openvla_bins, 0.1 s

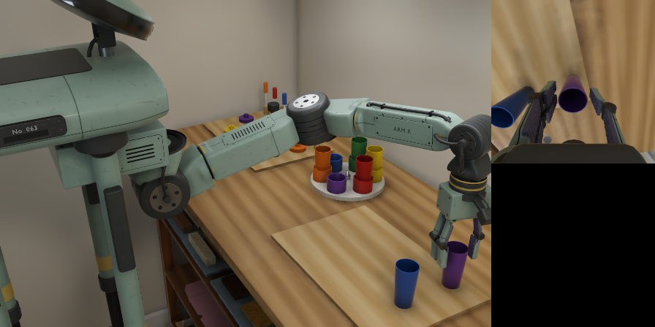R 411 173 1080, 4 89 45, 98 -11 15, 58. Base. Camera 747, -3 -89 -45

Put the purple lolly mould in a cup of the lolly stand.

128 128 128 128 128 128 79 128 128 128
